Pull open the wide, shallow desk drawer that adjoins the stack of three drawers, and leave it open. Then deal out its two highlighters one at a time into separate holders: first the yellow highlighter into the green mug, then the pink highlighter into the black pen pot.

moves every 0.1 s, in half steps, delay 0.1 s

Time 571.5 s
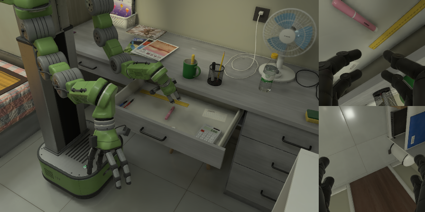C537 R466676397506590456571465438126t518426647i518574647m482574647r482426647e420648483 L526715563536581546461469586032t519524647i518476647m482476647r482524647e455685591

L477538471471444487500
L479536475475444489500
L480534480477444491500
L482532484479448493500
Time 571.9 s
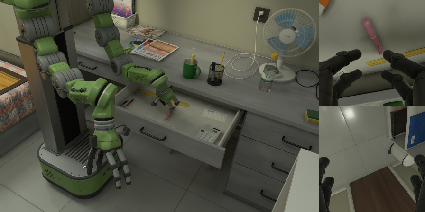C537 R466676397506590456571465438126t518426647i518574647m482574647r482426647e420648483 L520724556526586543426490566032t519524647i518476647m482476647r482524647e457686588

L487524492482458496500
L490514497488472497500
L494506499494486499500
hold
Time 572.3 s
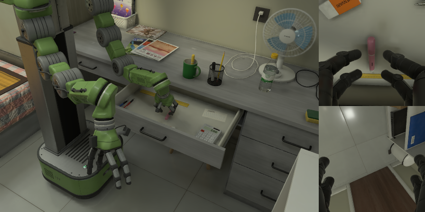C537 R466676397506590456571465438126t518426647i518574647m482574647r482426647e420648483 L517730553517590539409499541032t519524647i518476647m482476647r482524647e458686587

hold
L503506506
L507518513
L508530519
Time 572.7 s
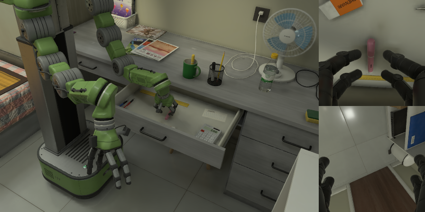C537 R466676397506590456571465438126t518426647i518574647m482574647r482426647e420648483 L517731553516591539408499539032t519524647i518476647m482476647r482524647e459686587

L510538521500500498500t500498500i500502500m500502500r500498500
L510536519t500495498i500507498m500507498r500493498
L506530515t500498500i500502500m500502500r500498500
L503520510t500495500i500504500m500504500r500496500
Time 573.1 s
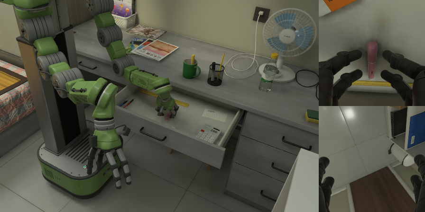C537 R466676397506590456571465438126t518426647i518574647m482574647r482426647e420648483 L520739557516590539408500539028t519522646i518478646m482478646r482522646e458688590

L501512508t500497501i500503501m500503501r500497501
Lt500496500
Lt500495500i500504500m500504500r500496500
Lt500495500i500505500m500505500r500495500
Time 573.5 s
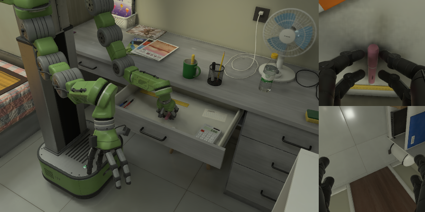C537 R466676397506590456571465438126t518426647i518574647m482574647r482426647e420648483 L520742558517591539408500539020t519518647i518482647m482482647r482518647e458689591

Lt500495500i500505500m500505500r500495500
Lt500495500i500505500m500505500r500495500
Lt500500499i500500499m500505500r500495500
Lt500501499i500500499m500505500r500495500
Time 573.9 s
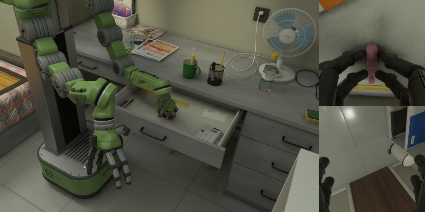C537 R466676397506590456571465438126t518426647i518574647m482574647r482426647e420648483 L520741558517591539408500539014t518514647i518484647m482487647r482513647e458689591

Lm500505500r500495500
Lm500505500r500495500
Lt500497499i500504499m500505498r500495498
Lt500486494i500520491m500519489r500481489
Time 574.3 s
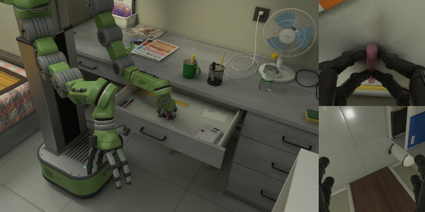C537 R466676397506590456571465438126t518426647i518574647m482574647r482426647e420648483 L520742558517591539408500539015t518515646i518484646m482493647r482507647e458689591

Lt500477488i500533482m500532478r500469478
Lt500475486i500536478m500534475r500466475
Lt500481491i500527486m500526484r500474484
Lt500488495i500518492m500517491r500483491
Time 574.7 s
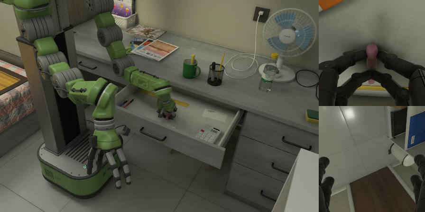C537 R466676397506590456571465438126t518426647i518574647m482574647r482426647e420648483 L520742558517591539408500539010t518513645i518486645m482495645r482505645e458689591

Lt500489496i500516493m500516492r500485492
hold
Lr500484492
hold
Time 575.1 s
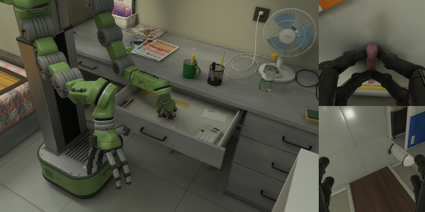C537 R466676397506590456571465438126t518426647i518574647m482574647r482426647e420648483 L520742558517591539408500539011t518513646i518486645m482495645r482505645e458689591

hold
L500492504
L500484504
L502470502502508502500
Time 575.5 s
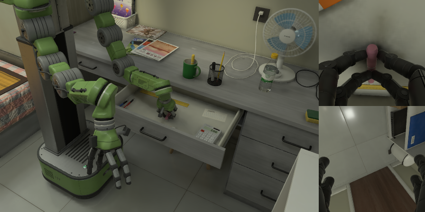C537 R466676397506590456571465438126t518426647i518574647m482574647r482426647e420648483 L520741558517591539408500539011t518513646i518486645m482495645r482505645e458689591

L506456503506518503500
L514450502511532505500
L520452502517544510500
L526454503521552513500
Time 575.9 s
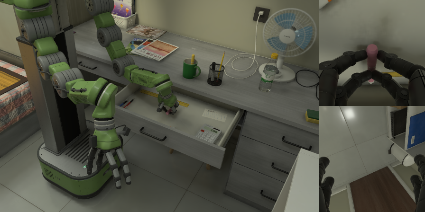C537 R466676397506590456571465438126t518426647i518574647m482574647r482426647e420648483 L523732558521589541416494555011t518513646i518486645m482495645r482505645e458688590

L530454504523556513500t500486494i500519492m500519490r500481490
L532452506523558513500t500483492i500523489m500523487r500477487
L533450508524558515500t500480490i500527486m500526484r500474484
L535450510526560517500t500478488i500531483m500530480r500470480
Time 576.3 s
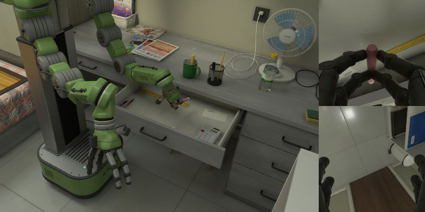C537 R466676397506590456571465438126t518426647i518574647m482574647r482426647e420648483 L530722559530584544447476581011t518513646i518486645m482495645r482505645e460685588

L539450513526560517500t500476486i500535480m500533477r500467477
L541448515528560515500t500474485i500537478m500535475r500465475
L542448517528558517500
L544446519530558518500t500475486r500466475
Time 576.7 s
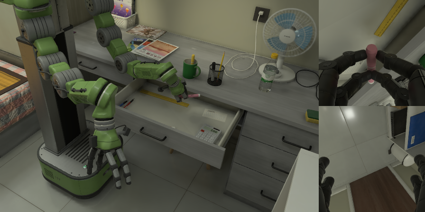C537 R466676397506590456571465438126t518426647i518574647m482574647r482426647e420648483 L539711561540580546491454588010t518512645i518486645m482495645r482505645e462682587

L546446522532558518500i500537477
L546448523532558518500
L545446525532558518500
L547446528532556518500
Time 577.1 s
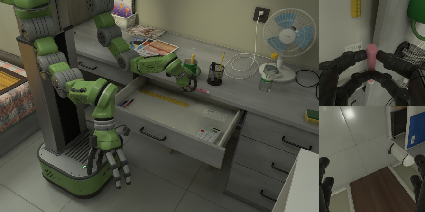C537 R466676397506590456571465438126t518426647i518574647m482574647r482426647e420648483 L549699566549575544534437570010t518512645i518486645m482495645r482505645e466679588

L547446528534556518500
L547446528534556518500
L547448530534556518500
L547448530534556518500
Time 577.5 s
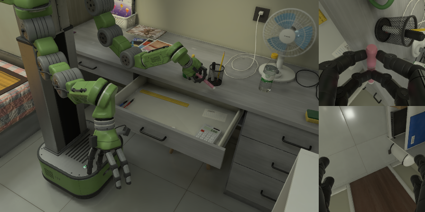C537 R466676397506590456571465438126t518426647i518574647m482574647r482426647e420648483 L560688571556572541566431531010t518512645i518486645m482495645r482505645e470675590

L547450532534556516500
L546450534534554516500
L544452533534554516500
L544454535535554514500
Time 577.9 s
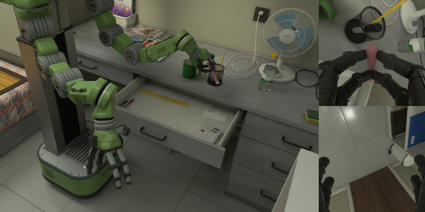C537 R466676397506590456571465438126t518426647i518574647m482574647r482426647e420648483 L571677577562570535578439484010t518512645i518486645m482495645r482505645e475671593

L546458538535554514500
L546462540537554514500
L543464541537552514500
L543468543537552512500
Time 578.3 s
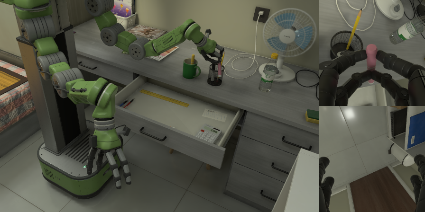C537 R466676397506590456571465438126t518426647i518574647m482574647r482426647e420648483 L581669585566570527568459439010t518512645i518486645m482495645r482505645e480666597

L543472545537552512500
L539480547539550513500
L537482545537548510500
L528488536529538509500
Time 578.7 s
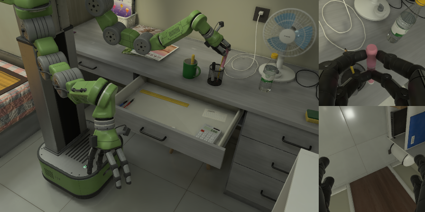C537 R467676397506590456571465438126t518426647i518574647m482574647r482426647e420648483 L591663594569570521542486410010t518512645i518486645m482495645r482505645e486661603

L517492526519526506500
L508496515512514501500t500476486i500536478m500534476r500466476
Lt500482491i500528486m500526484r500474484
Lt500488495i500520491m500518490r500482490
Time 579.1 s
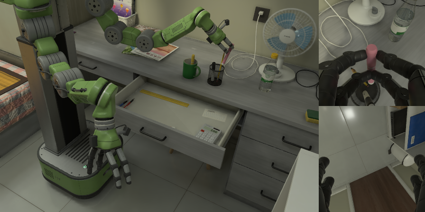C537 R467676397506590456571465438126t518426647i518574647m482574647r482426647e420648483 L595662599569570519526500403010t518512645i518486645m482495645r482505645e488659607

Lt500490496i500517493m500516492r500485492
hold
Lt500489495r500484492
L498502500
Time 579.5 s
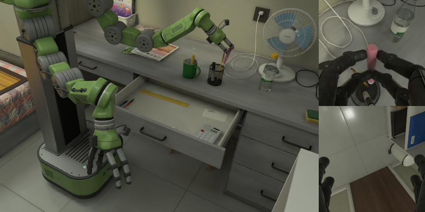C537 R467676397506590456571465438126t518426647i518574647m482574647r482426647e420648483 L594662599570569519526500403011t518513646i518486646m482495645r482505645e488659607

L496510498
L493522495
L487538492
L483550492
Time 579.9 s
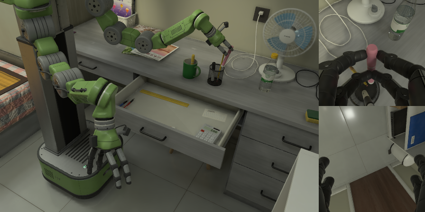C537 R467676397506590456571465438126t518426647i518574647m482574647r482426647e420648483 L594666598570569519526500404011t518513646i518486646m482495645r482505645e487661606

L481556494500502502500
L480556496
L482550496498500500500
L484542498t500492497i500511496m500511495r500489495
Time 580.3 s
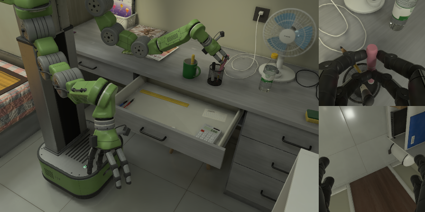C537 R467676397506590456571465438126t518426647i518574647m482574647r482426647e420648483 L590678596569570518525500403011t518513646i518486646m482495645r482505645e482668607

L488526501t500498499i500503499m500503499r500497499
L494514501t500501500i500499500m500499500r500501500
L496508500t500502500i500499500m500499500r500501500
Lt500502500i500498500m500498500r500502500
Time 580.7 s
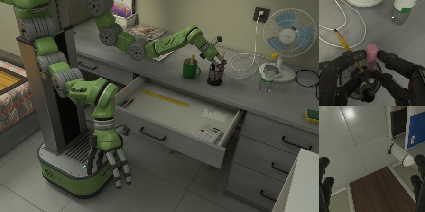C537 R466676397506590456571465438126t518426647i518574647m482574647r482426647e420648483 L588683596569570518526499403014t518514646i518484646m482493646r482507646e478672608

L500500502t500502500i500498500m500498500r500502500
Lt500505500i500495500m500492500r500508500
Lm500489500r500511500
Lt500502500i500498500
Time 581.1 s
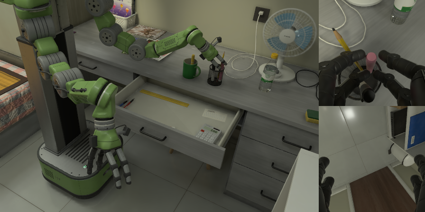C537 R466676397506590456571465438126t518426647i518574647m482574647r482426647e420648483 L588684595569570518526499403021t518518646i518481646m482489646r482511646e478672607

L498496502m500493500
L502486502t500500501m500497501r500503501
L507470505
L513452506
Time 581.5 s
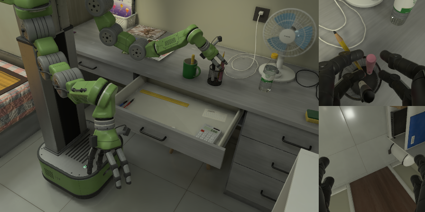C537 R466676397506590456571465438126t518426647i518574647m482574647r482426647e420648483 L589682596569570518526499403024t518520647i518480646m482481646r482519646e479672607

L513438506
L502432502
L480436498t500503500i500497501m500496500r500503500
L451446488t500509500i500491501m500491500r500509500
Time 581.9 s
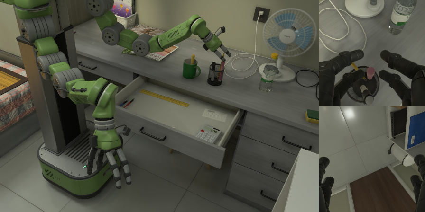C537 R467676397506590456571465438126t518426647i518574647m482574647r482426647e420648483 L590669596569570518526499403024t518520647i518480646m482480647r482520647e483665607

L430458482502500500500t500513500i500488500m500487500r500513500
L422468481
L426476481
L443484487i500497500
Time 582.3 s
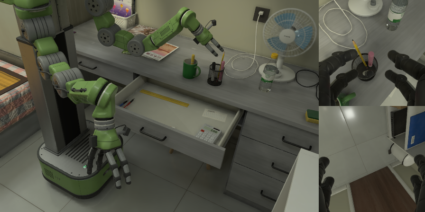C537 R466676397506590456571465438126t518426647i518574647m482574647r482426647e420648483 L578661593570569518525500403046t518532647i518470647m482469647r482531647e478665605

L464490494
L484498498
L496500500
hold
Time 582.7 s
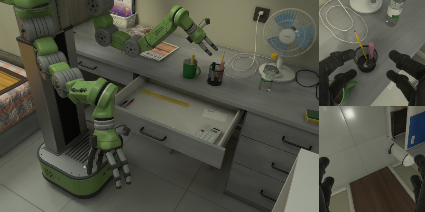C537 R466676397506590456571465438126t518426647i518574647m482574647r482426647e420648483 L569659590569570519526500403050t518533647i518467647m482467647r482533647e473666604

hold
hold
hold
hold
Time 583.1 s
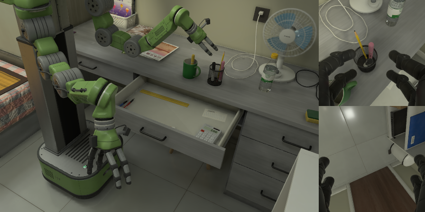C537 R466676397506590456571465438126t518426647i518574647m482574647r482426647e420648483 L569659590569570519526500403050t518533647i518467647m482467647r482533647e473666604

hold
hold
hold
hold
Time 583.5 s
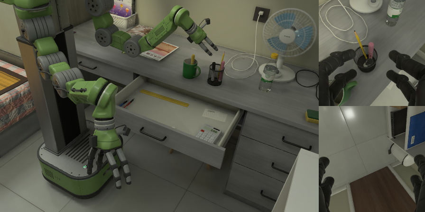C537 R466676397506590456571465438126t518426647i518574647m482574647r482426647e420648483 L569659590569570519526500403050t518533647i518467647m482467647r482533647e473666604

done
